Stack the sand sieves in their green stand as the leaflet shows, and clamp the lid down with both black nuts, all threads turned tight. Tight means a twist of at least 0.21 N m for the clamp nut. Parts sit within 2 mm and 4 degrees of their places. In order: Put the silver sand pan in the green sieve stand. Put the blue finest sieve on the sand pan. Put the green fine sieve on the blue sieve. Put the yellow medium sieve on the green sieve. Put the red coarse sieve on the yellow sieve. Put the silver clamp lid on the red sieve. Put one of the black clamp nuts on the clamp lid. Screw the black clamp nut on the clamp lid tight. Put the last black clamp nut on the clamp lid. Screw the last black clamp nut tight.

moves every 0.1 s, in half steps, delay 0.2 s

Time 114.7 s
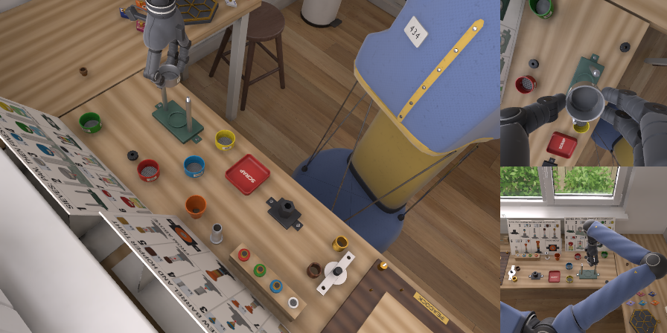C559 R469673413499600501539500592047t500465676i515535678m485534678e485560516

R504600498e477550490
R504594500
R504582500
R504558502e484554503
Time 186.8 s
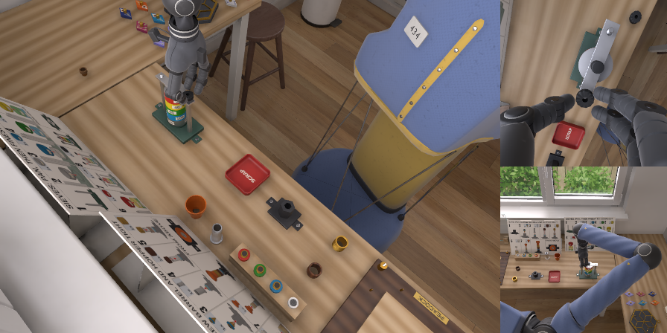C559 R479675404500600500527500596025t500476676i515523678m485523678e487551505

R504498498500404500500e506488496
R504498500500406500500
R504498502500406500500e506488498
R504500500500406500500
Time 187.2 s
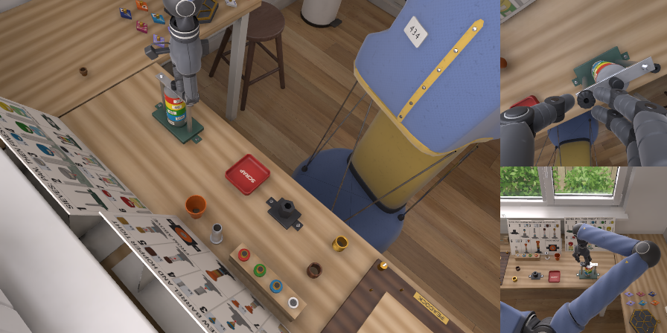C559 R480675404499600501456499590025t500476676i515523678m485523678e489547504

R504500500500406498500e504490496
R504500502500406498500t500501500i500499500m500499500
R504498500498410500500t500504500i500496500m500496500e493516510
R504498500498418500500e489524513
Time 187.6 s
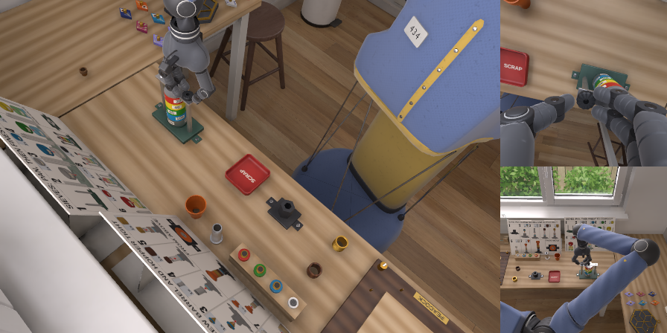C559 R480675405500600501407500538025t500476676i515523678m485523678e490544503

R502500500500444500500t500504500i500496500m500501500
Rt500504500i500501500
R504498498500496500500t500502500i500499500m500498500
Rt500504498i500497499m500493498
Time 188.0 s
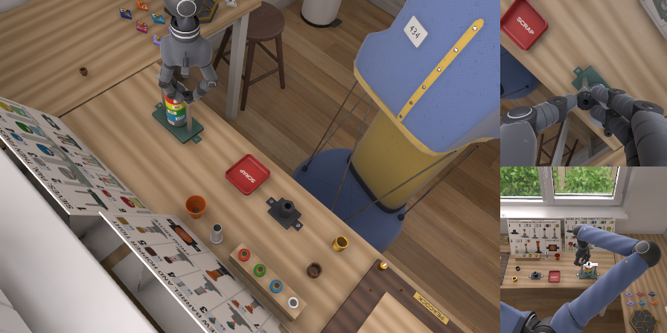C559 R480675405500600500400500497019t500480677i515521678m485523678e489546504

R502498500500502500500
R502498500500526500500t500504498i500496499
R502498498500558500500t500505498
R502498498502580500500m500493498
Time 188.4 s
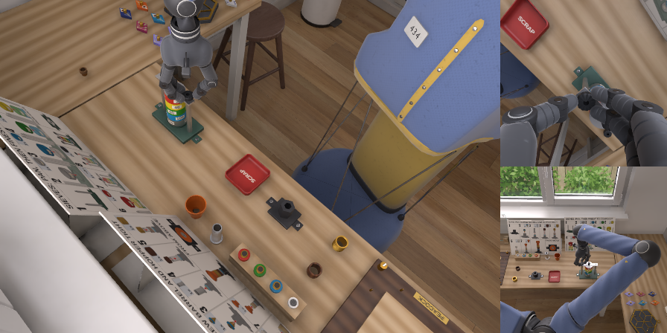C559 R480676405500600500401500511017t500480676i515519678m485521678e489547505

R502498498502590502500t500506498i500496498e492516501
R502498498500594502500t500507498i500495498m500492498
R502496498500594500500t500508497i500495498e491518507
R502498498500594500500
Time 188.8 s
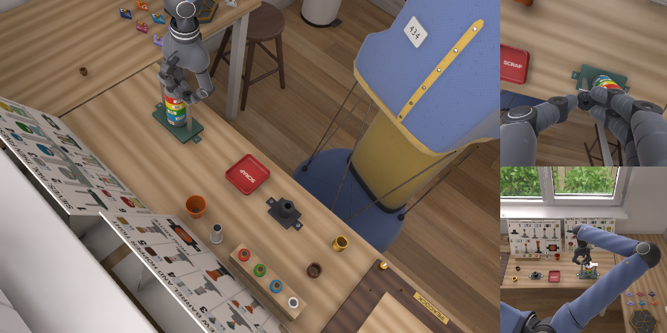C559 R480676404500600500430500572016t500481676i515519677m485520678e487550505

R502498498502594502500e492516503
R504498500502594502500
R504498500500594500500e494516506
R504498500500594500500
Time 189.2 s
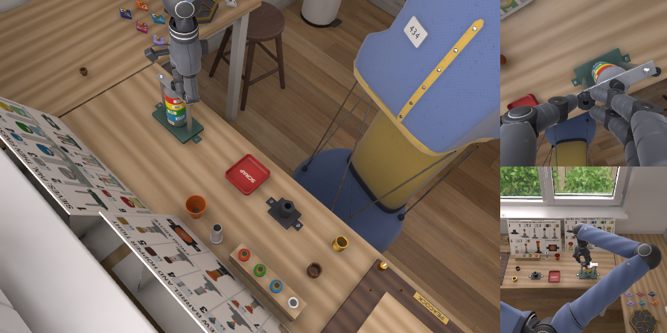C559 R479676404499600500486500599016t500481676i515519677m485520678e486554506

R504498500500596500500
R504498500500596500500e494518506
R504498500502594500500
R506498498502594500500
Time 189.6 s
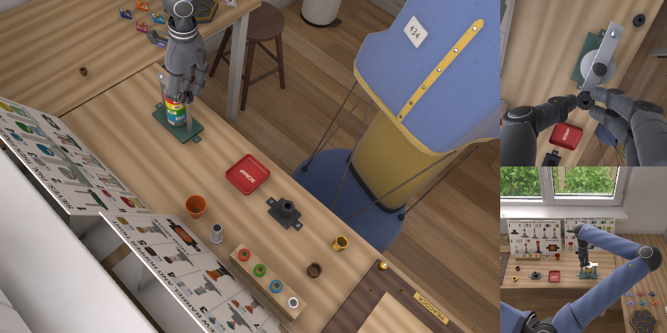C559 R479676404500600500556500583016t500480676i515518677m485519678e485557508

R506498498500594500500e494520506
R506498500500594500500
R506498498500594500500
R506498498502594500500e492518503
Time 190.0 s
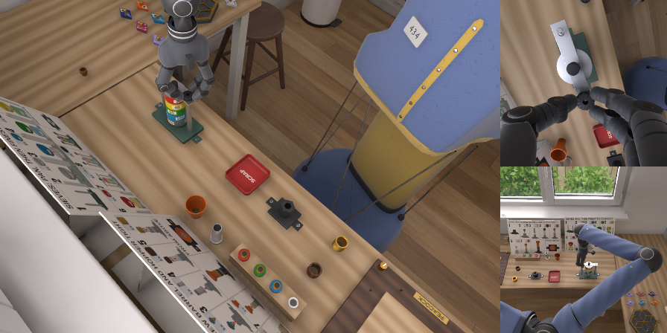C559 R479676405500600500597500525016t500480676i515518677m485519678e483560509

R506498498502594500500e496508502
R506498498500594500500
R506498498500594502500
R506498498500594500500e496514504
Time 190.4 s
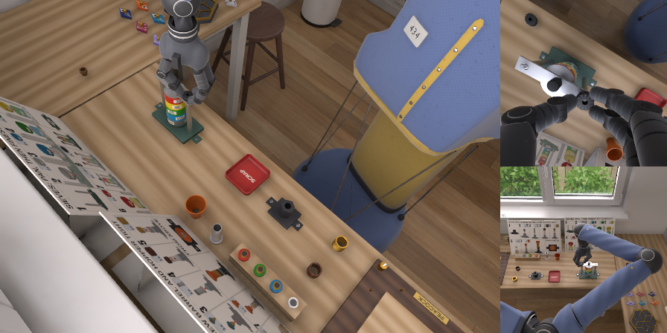C559 R479676405500600500589500454016t500479676i515518677m485519678e482563509

R506498496500594500500i500497500
R506498496500594500500
R504498498500594500500e496516506
R504498498500594500500
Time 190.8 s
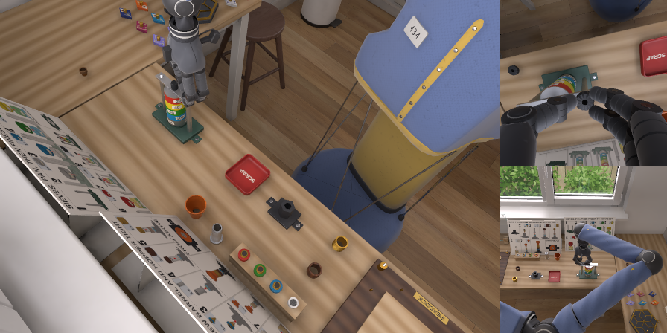C559 R479676405500600500527500404016t500479676i515517677m485519678e481566510

R506498496500596500500e496514504
R506500496500594500500e498508502
R504498496500590502500e506482498
R504498496500588502500t500508497i500498499m500495498e506482498
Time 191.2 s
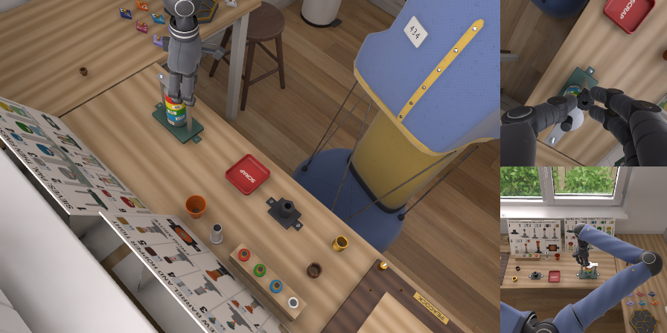C559 R480676405500600500456500410016t500480676i515518678m485519678e481567510

R506498496500584500500t500504499i500499499m500498499e508476497
R504498498500580500500t500499500i500501500m500500499e508478497
R502496498500532500500t500498500i500502500m500501500
R502494498500464500500t500496500i500503500m500502500
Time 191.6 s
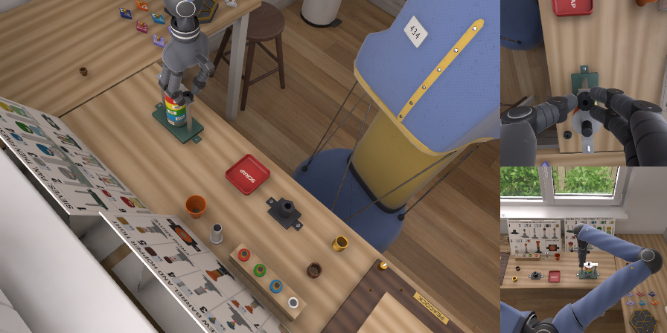C559 R480676405500600501415500447017t500480676i515518677m485520678e483561508

R502494500500424500500i500502500e504492504
R502494502498410500500e508486505
R502494502500406500500t500501500i500501500
R500494500500406500500t500500501i500502500m500501500e504490500
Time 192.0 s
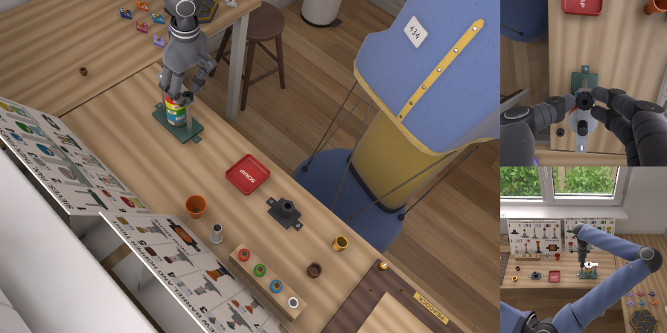C559 R480675405500600500455500411023t500476676i515521678m485522678e484558509

R500496498500406500500
R500496498500406500500e504490498
R502498500500406500500t500499500i500501500
R502496498500406500500
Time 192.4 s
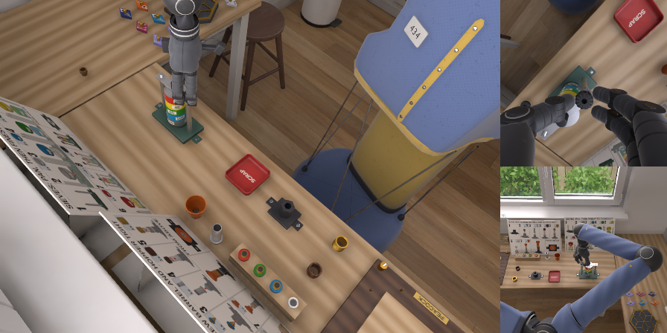C559 R479675405500600500517500401024t500476677i515522678m485523678e485555508

R500496498500410500500
R500496498500412500500
R502498498500410500500
R502498496500408500500e502494496
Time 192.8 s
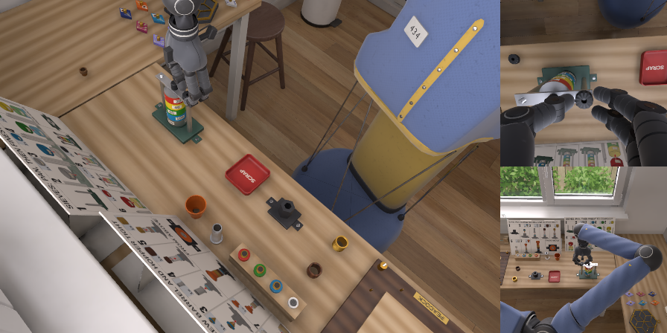C559 R479675405500600500582500442025t500475677i515523678m485523678e486554507

R502498496500406500500
R502496498500406500500e504488496
R502496498500406500500
R504496498500406500500e506488496
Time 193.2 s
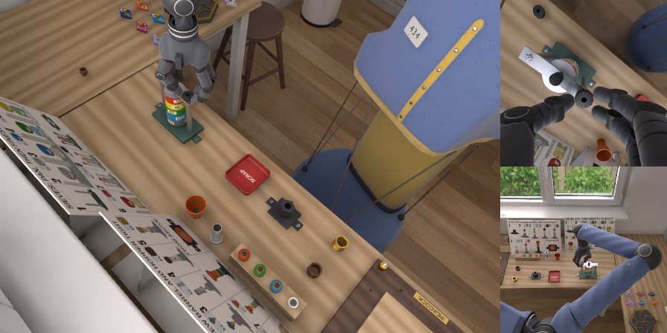C559 R479675405500600500599500511025t500475677i515523678m485523678e487552506

R504498498500406500500
R504498496500404500500e504488496
R504498498500404500500
R504496498500406500500e506486496
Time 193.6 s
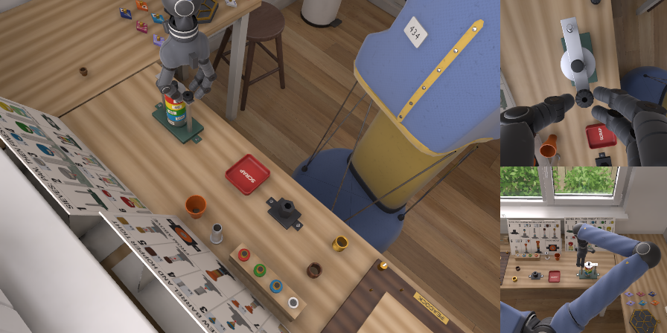C559 R479675404500600501566500575025t500475677i515523678m485523678e488548504

R504496498498406500500
R504496498500406500500e508484497
R504498500500406500500
R504496498500406500500e506486494
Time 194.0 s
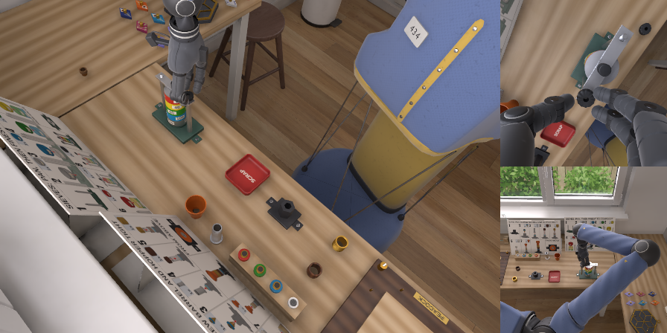C559 R480675404499600500500500600025t500475677i515523678m485523678e490544503

R504498500500406500500
R504500500500406500500e506488494
R504500500500406498500
R504498500500406498500e506488494
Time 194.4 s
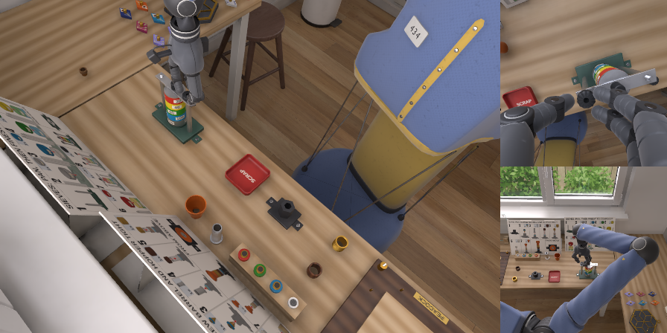C559 R480675404499600500441499580025t500475677i515523678m485523678e492541501

R504500500500406500500t500502500i500499500m500499500
R504500502500410500500t500505500i500496500m500496500e489518511
R504500500498418500500t500505500e467564532
R502500502500444500500t500505500i500496500m500501500e470562530
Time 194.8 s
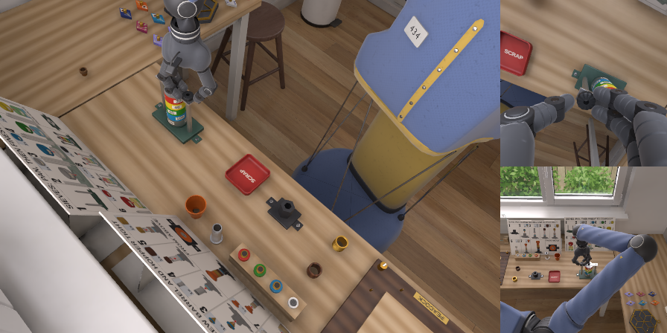C559 R480675405500600500401500514021t500478677i515521678m485522678e492540501

R502500500500478500500t500505500i500501500m500501500
Rt500503499i500499500m500498500
Rt500506497i500496499m500494499
Rt500507497i500493498m500492498
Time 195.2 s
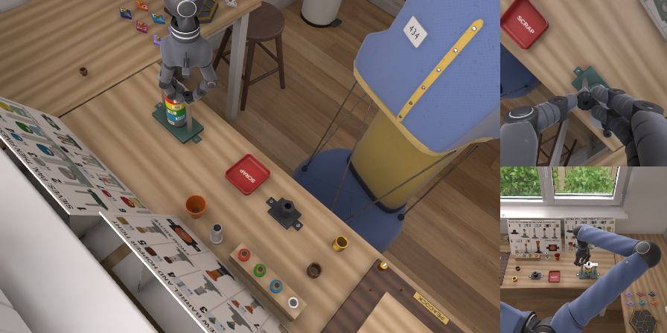C559 R480676405500600500400500497019t500481677i515521678m485523678e489547505

R500498500500524500500t500506498i500495499m500493498
R502498498500558500500t500506498
R502498498500580500500t500507498i500496499
R502498498500590500500t500508497i500495498m500493498e492516503
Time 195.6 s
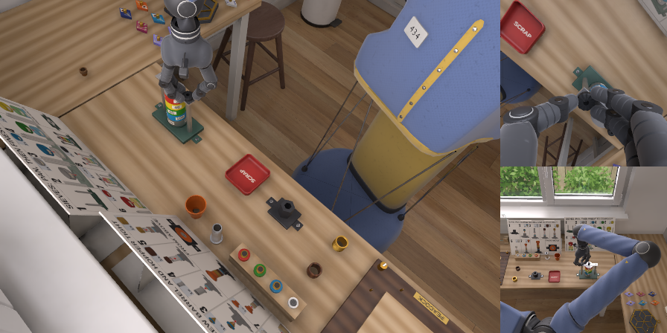C559 R480676404500600500402500518017t500481676i515519678m485521678e488549505

R502498498502594500500t500509497i500494498m500492498
R502498498502594500500m500492497
R502498498500594502500e492520505
R502498500500594502500
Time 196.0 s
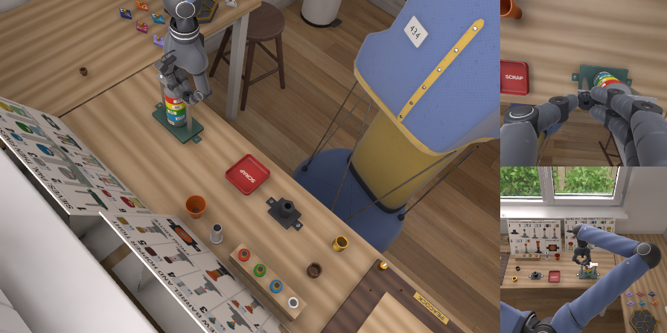C559 R480676404500600500437500577016t500481676i515519678m485521678e486552506

R504498500500594500500i500494498e494518504
R504498500502596500500
R504498500502596500500
R504498500500594500500e494516506
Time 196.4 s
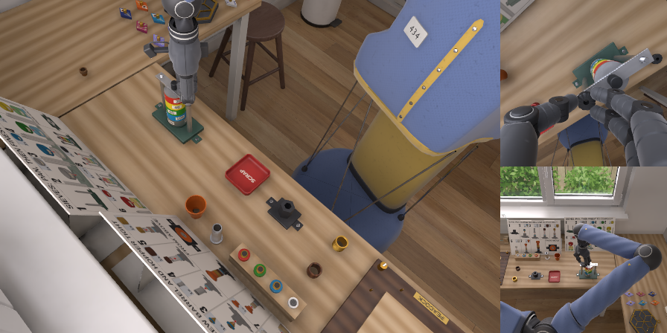C559 R479676404500600500505500600016t500481677i515519678m485520678e485555506

R504498500500594500500
R506498500502594500500
R506498500502594500500e492520503
R506498500500594500500
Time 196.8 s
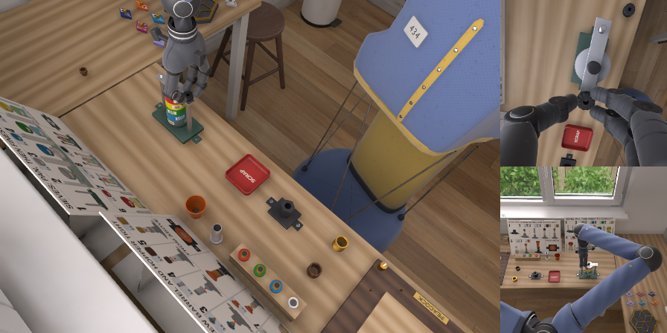C559 R478676405500600500576500565016t500481677i515519678m485520678e484558508

R506498498500594500500e494518506
R506498498500594500500
R506498498502594500500e494514502
R506498498500594500500
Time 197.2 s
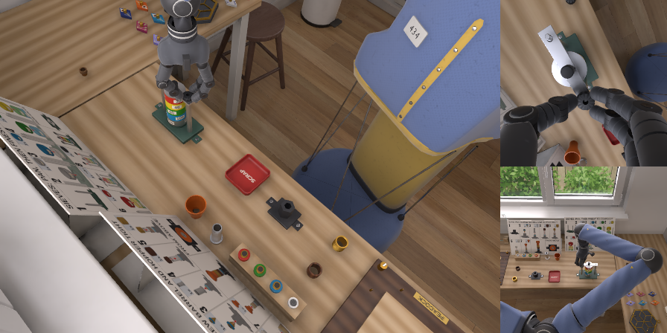C559 R478676405500600500600500507016t500480677i515518678m485520678e483562509

R506498498500594500500e496514506
R506498498500596500500
R506498496500596500500e496516502
R506498496500594500500
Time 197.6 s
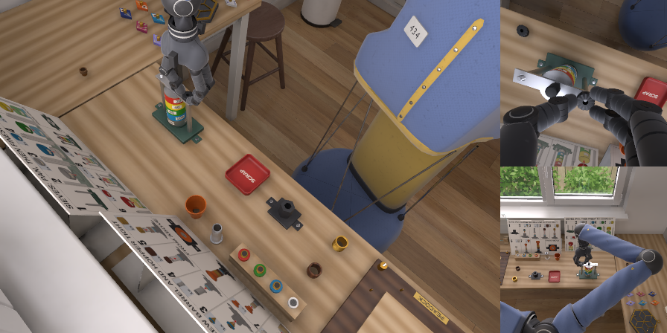C559 R479676406499600500579501438016t500480677i515518677m485519677e482564510

R506498496500594500500e496514504
R506498496500594500500
R506498496500592500500
R504498496500588500500e496514504
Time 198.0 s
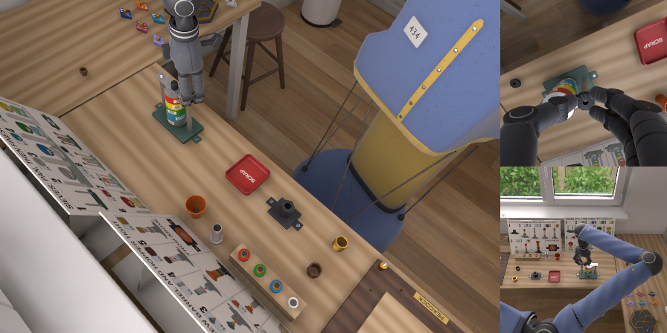C559 R479676406500600500509500400016t500480677i515518677m485519677e481566510

R504498496500586500500e504486498
R504498496500588502500e508478499
R504498496500588502500
R504498496500586500500t500505498i500498499m500497499e506486500
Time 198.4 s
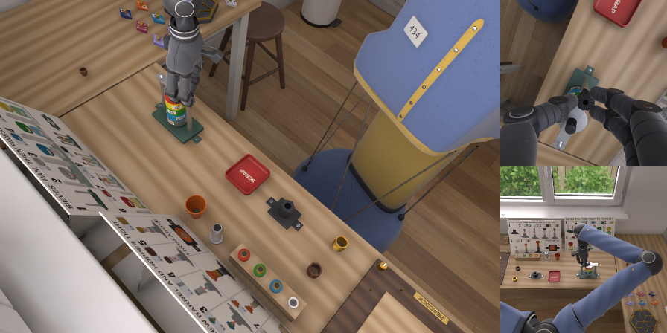C559 R480676405500600501452500412016t500480677i515518677m485519677e482564509

R504498496500582500500t500499500i500500501m500499500e508474497
R504496496500542502500t500498500i500501500m500501500
R502494498498478500500t500497500i500503500m500502500
R502494500498430500500t500497500i500504500m500503500e506492506
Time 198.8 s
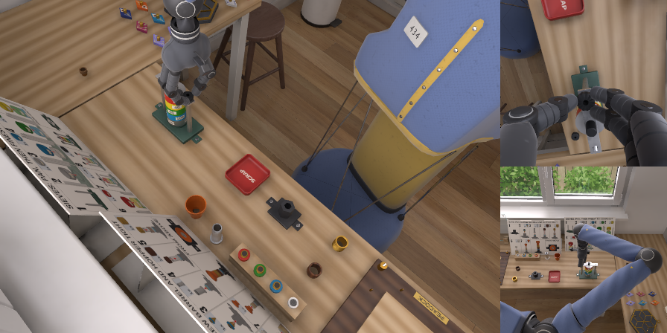C559 R480676405500600501416500446019t500478677i515519678m485521678e483561508

R502494502500412500500i500503500
R502494500500406500500e504488498
R500494498500406500500t500499500m500499500
R500496500500406500500i500501500m500499500e504490500
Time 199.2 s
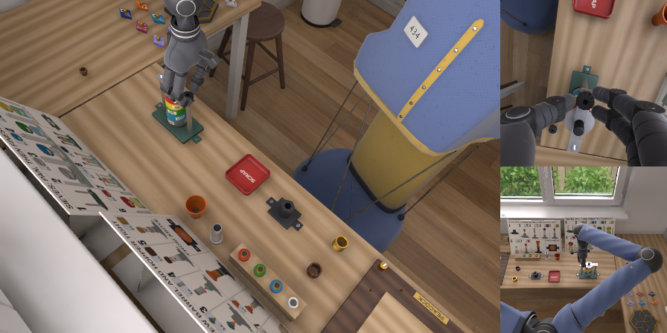C559 R480675405500600500460500408024t500476677i515522678m485523678e484558509

R500498500500404500500m500499500
R500496500500404500500m500501500e504490498
R502496498500408500500m500501500
R502498498500410500500
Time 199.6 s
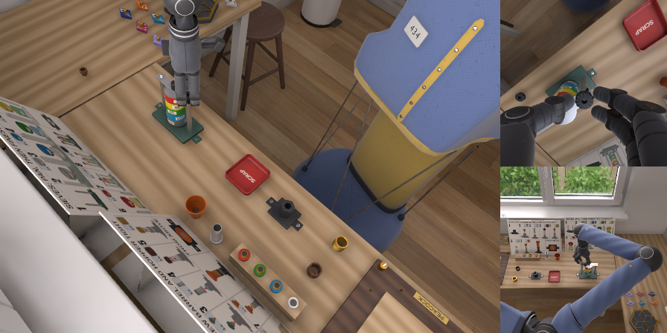C559 R479675405500600500531500405025t500475677i515523678m485523678e485555508

R502498498500412500500
R500496498500410500500
R500496498500408500500
R502496498500406500500
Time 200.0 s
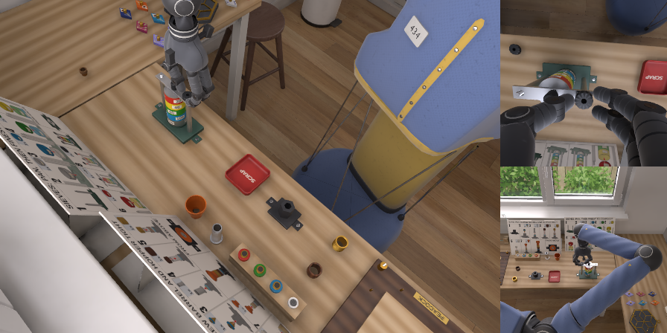C559 R479675405500600500585500447025t500475677i515523678m485523678e486554507

R502498498500406500500e504492496
R502498496500406500500
R504498496500406500500e506486496
R504496496498406500500
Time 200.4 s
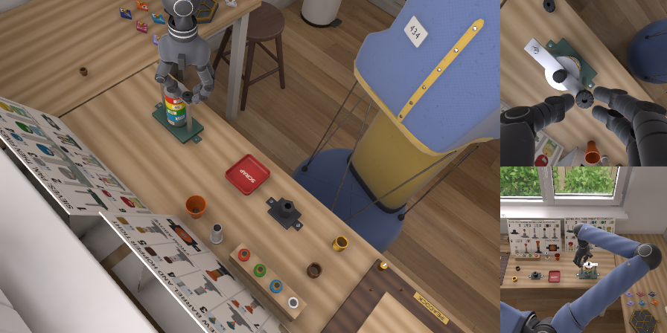C559 R479675405500600501599500517025t500475677i515523678m485524678e486552506

R504496498500406500500e506486496
R504498498500406500500
R504498498500406500500e506486494
R504496500500406500500
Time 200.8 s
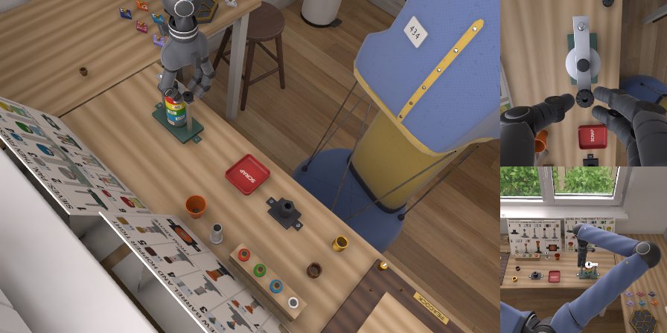C559 R479675404500600500555500583025t500475677i515523678m485524678e488548504

R504494498500406500500e506486496
R504498498500406500500
R504498498500406500500e506486496
R504498500500404500500
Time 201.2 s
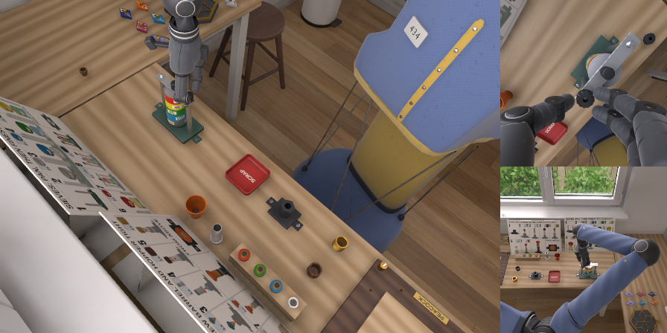C559 R480675404499600500486499599025t500475677i515523678m485524678e490544503

R504498500500404500500e506488496
R504500500498406498500
R504500500500406498500e506488496
R504500502500406500500
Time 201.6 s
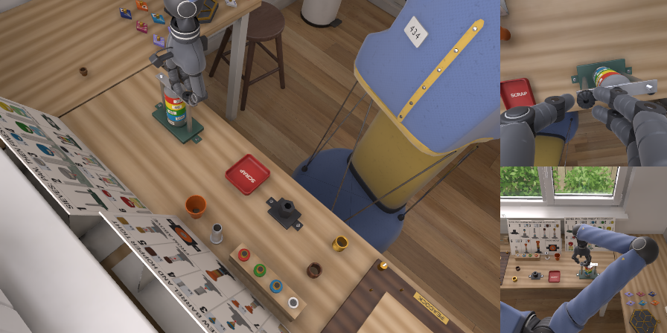C559 R480676404500600500423500564025t500475677i515523678m485524678e492541502

R504498500500410500500t500506500i500495500m500495500e496508506
R504500500500416500500e474548524
R502500502500438500500t500506499e474548522
R502500500500472500500t500506500i500501500m500501500
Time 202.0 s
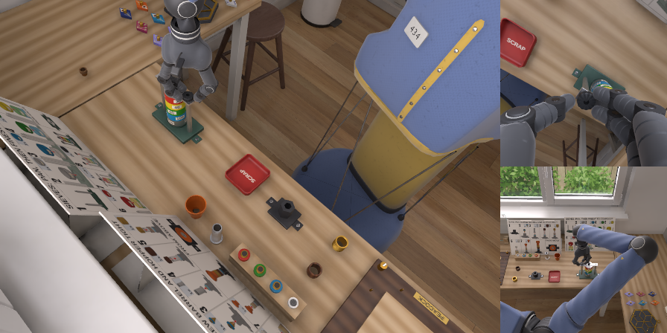C559 R480676405500600500400499510019t500479677i515521678m485522678e491543503

Rt500505498i500498499m500498499
R504498498500500500500t500509496i500495498m500496498
Rt500510495i500491497m500491497
Rt500508497i500492498m500492498
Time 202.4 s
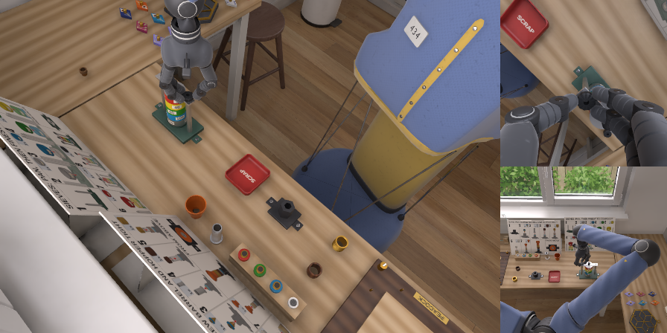C559 R480676405500600500400500497018t500481677i515521678m485522678e490545504

Rt500506498i500494499m500494499
R502498498500506500500i500495499e494514504
R502498498500534500500e481542515
R502498498500564500500t500507497i500495498m500494498
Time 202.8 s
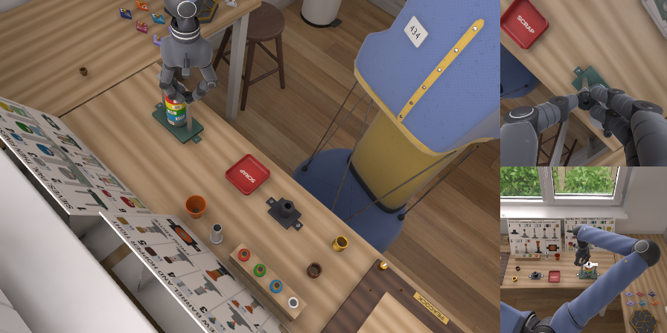C559 R480676405500600500400500502017t500481677i515520678m485521678e489546504

R502498498500584500500t500508497i500494498m500493498
R502498496502594502500t500510496m500493497
R502498498502596502500i500493497m500492497
R502498498500594500500e492520505
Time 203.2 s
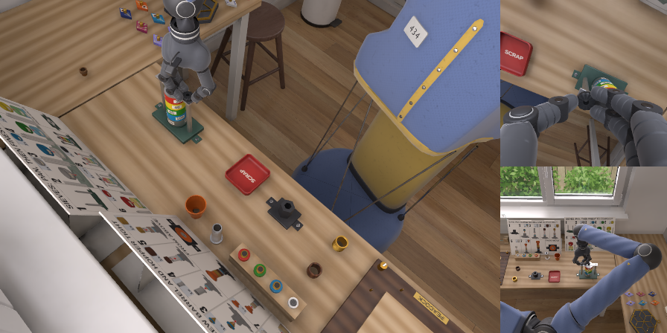C559 R480676404500600500416500555017t500481676i515519678m485520678e486553506

R502498500500594500500
R502498500500590500500i500493498e498506502
R502498500500588500500e502498500
R504498500502590500500
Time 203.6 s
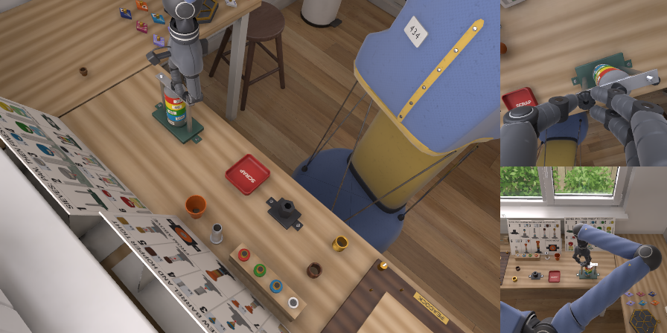C559 R479676404500600500481500598016t500481676i515519678m485520678e485555507

R502498500502592500500
R502498500500594502500e494516506
R504498500500594502500
R504498500500594500500e494516506
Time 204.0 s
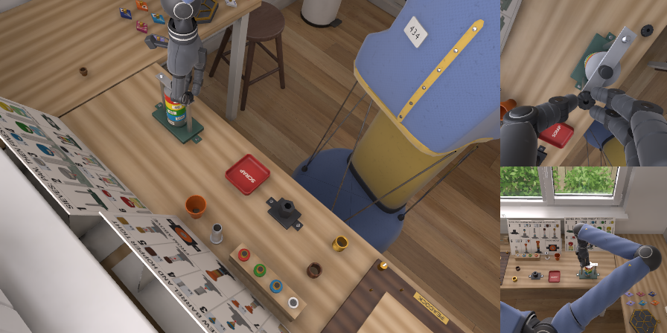C559 R479676404500600500542500591016t500481676i515519678m485520678e484557507

R504498500500594500500
R506498500502594500500
R506498500502594500500e494516504
R504498500500596500500m500495499
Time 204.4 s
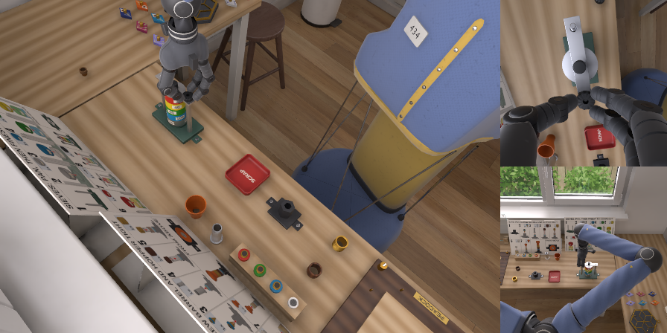C559 R479676405500600500595500532016t500480676i515519678m485519677e483560508

R506498500500596500500e495516508
R506498500500594500500
R506498500500594500500e496516506
R506498500500594500500
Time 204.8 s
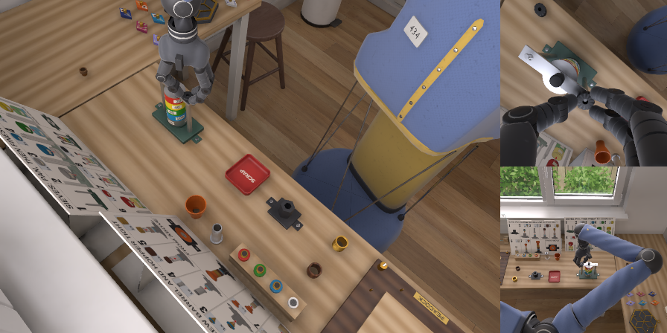C559 R479676405499600500595501469016t500480676i515518678m485519678e482563509

R506498498500594500500e496516504
R506498498500594500500
R506498498500594500500e496514502
R506498498500594500500
